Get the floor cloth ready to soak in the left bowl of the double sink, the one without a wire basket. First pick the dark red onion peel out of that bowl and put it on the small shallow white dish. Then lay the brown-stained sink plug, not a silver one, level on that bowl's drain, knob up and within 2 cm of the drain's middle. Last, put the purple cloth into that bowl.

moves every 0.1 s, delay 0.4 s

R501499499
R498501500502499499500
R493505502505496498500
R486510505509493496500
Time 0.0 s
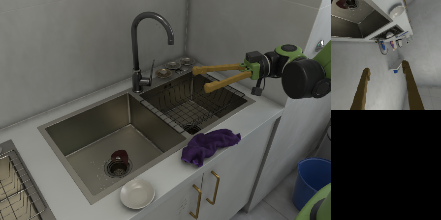C538 R524600412403512479520490402096e609487350

R482514508512491495500
R479517508514491494500
R478518508514490493500
R477518508515490493500
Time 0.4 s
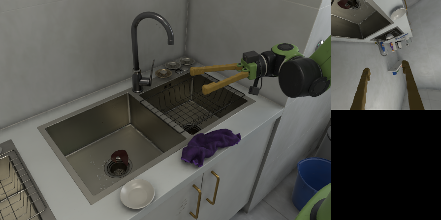C538 R522601412404514477522493403096e608487351

R477517509515490494500
R478518509515490494500
R478518509515490494500
R478517508515490494500
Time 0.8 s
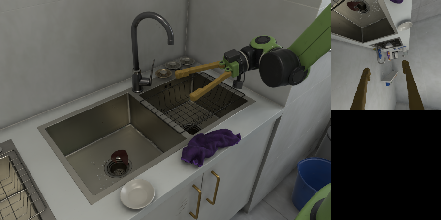C538 R513609416409527468535508407096e604489357

R477518509515490494500
R477518510515491494500
R477518510516491494500
R478518509516491494500
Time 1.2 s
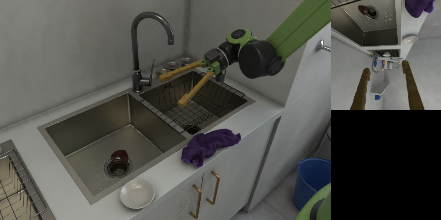C538 R503617420418543462552525418096e599491362

R477518510516490494500
R478518510515490495500
R478520509516490495500
R478522510516491494500
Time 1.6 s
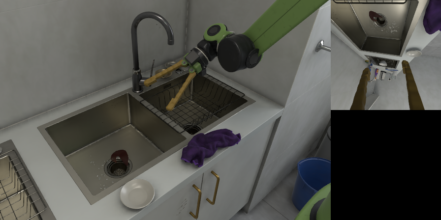C538 R493625425429559462566536434096e592493365

R478523510516491494500
R479525510516491495500
R480526510516491495460
R481528510516490495460
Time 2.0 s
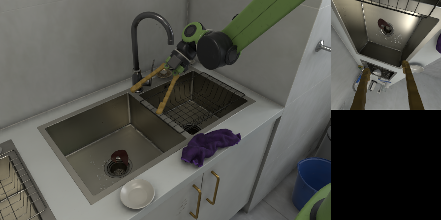C538 R484633428438570465576543451096e585496368

R481531510516490494460
R482534509516491494500
R483536509516491495460
R485539510516490495460
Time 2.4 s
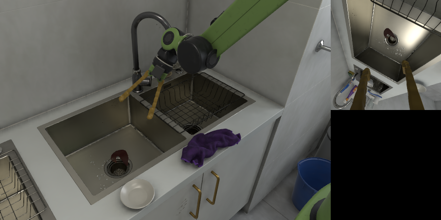C538 R475644433448582474585545472096e577499371

R485543510516490494460
R487548509515491494466
R489552508515491494500
R491552508515491494500
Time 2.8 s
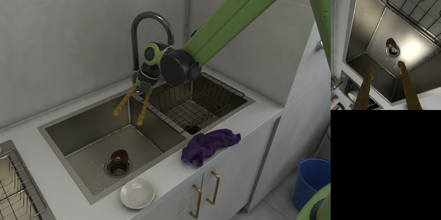C538 R468658437458590486591542494074e566505375

R492550507514491495500
R494541506511493496500
R496529504508495496500
R498516502
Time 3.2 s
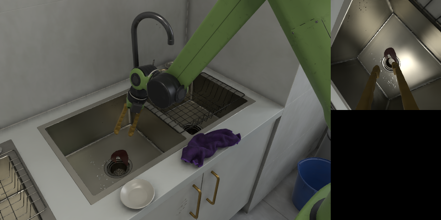C538 R461681442467594503593532518033e552516381

R499505500502499499500
hold
hold
hold
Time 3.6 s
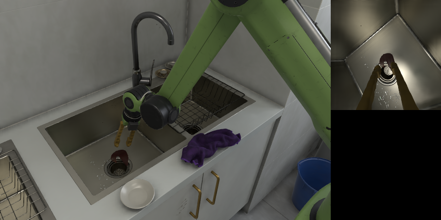C538 R459697445472595514592523531031e541528385

hold
hold
hold
R501498499
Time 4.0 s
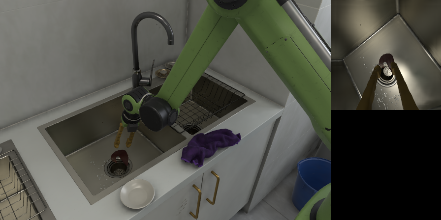C538 R459697445472595514592522531031e539529385

hold
hold
hold
R500510504500501500500
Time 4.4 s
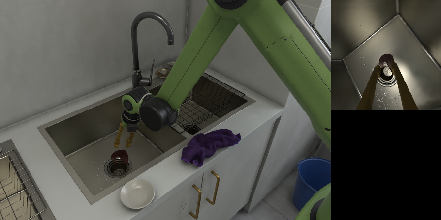C538 R459697445472595514592522531031e539529385

R500521509
R499528513500501500500
R500527512500501500500
R500523508
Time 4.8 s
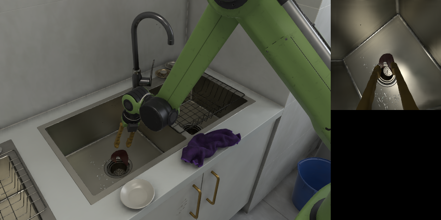C538 R459697445472595514592522531031e540529385

R500517504500501500500
R496510499
R492507496
R488504494
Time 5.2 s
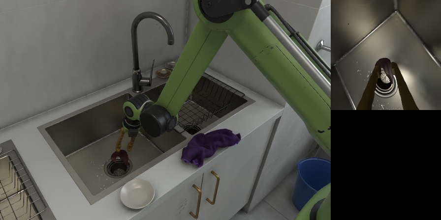C538 R458709450472595515593523530031e535537391

R485502492
R483502492
R484502492
R490502495
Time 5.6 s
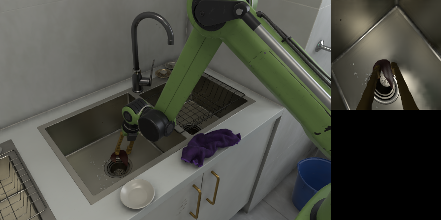C538 R457713449473595515593522529032e533542392

hold
hold
hold
hold
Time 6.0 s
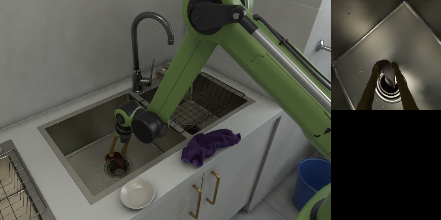C538 R451713447473595515593521529031e530543390

R501495499500500500500
R503489497501499498500
R505490491502499493500
R506495485504499489500
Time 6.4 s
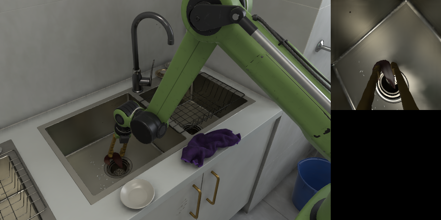C538 R450713447473595515593522529031e530543389

R505500481505498486500
R506500481505497486500
R506500482505498486500
R505500484505499487500
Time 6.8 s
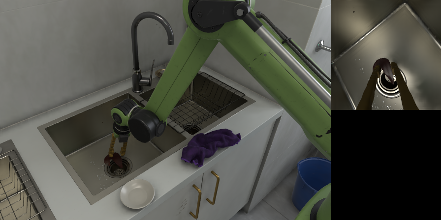C538 R452710444479596516594515531031e530541387

R504499487504499490500
R503499491503499493500
R502499495
hold
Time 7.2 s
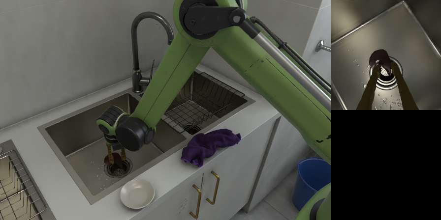C538 R454711437498597523594494534031e525541380

R501499500
hold
hold
R502502500500497499500
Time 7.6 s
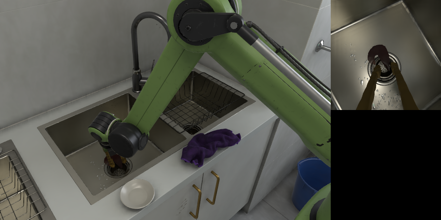C538 R455711434505596527593485534031e522542376

R504505500500494499500
R504509500500494500500
R503511500499496500500
R501512500
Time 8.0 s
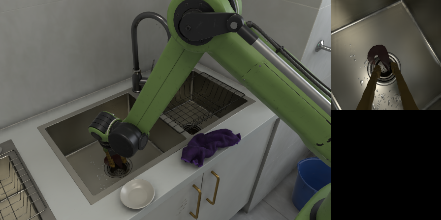C538 R455711434505596526593485534031e522542376

R500511500500500500500
R500506499
hold
hold
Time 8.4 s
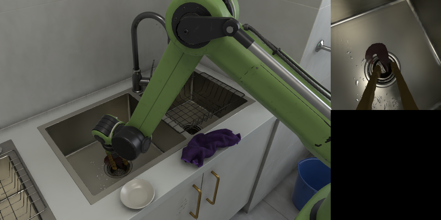C538 R456715434504596526590485541031e521544377

R500499499500500500469
hold
hold
hold
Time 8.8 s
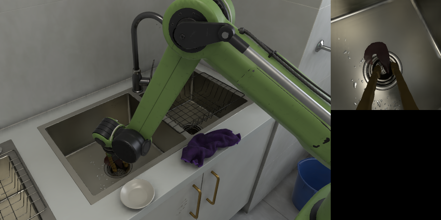C538 R456718434504596526590485541031e520547378

hold
hold
hold
hold
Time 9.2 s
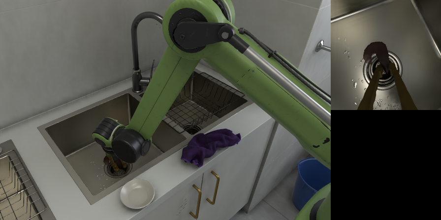C538 R456718434504596526590485541018e520547378

hold
hold
R501487499
R501472499
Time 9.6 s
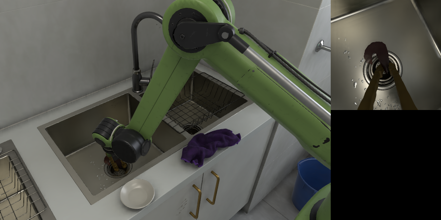C538 R456718434504596526590485541015e520547378

R502457496500499500500
R503449492500497500500
R506444487500496500500
R508445483500496500500
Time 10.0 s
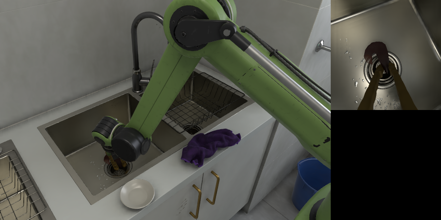C538 R456715434505596526590485541015e520546378

R508445482500496500500
R509445482501495500500
R510445479501495500500
R512447474500494500500
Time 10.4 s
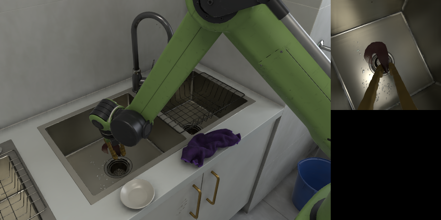C538 R458694430504597526588485545015e530530372

R515455467500493500500
R518462461500492501500
R521472454500492501500
R524482450500491500500
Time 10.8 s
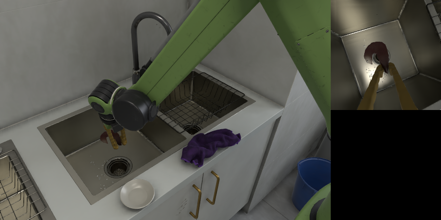C538 R462672422502596526585484551015e543513362

R524490448500491499500
R524494447500491499500
R525497447499490500500
R525498446499489500500
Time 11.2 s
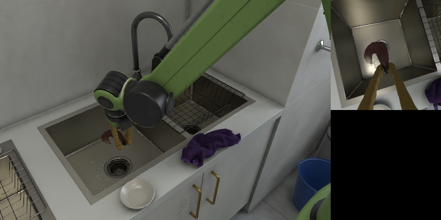C538 R469658405498596527579485560015e559501350

R524497448499489500500
R521498452499490499500
R518498462498492499500
R512499474498495500500
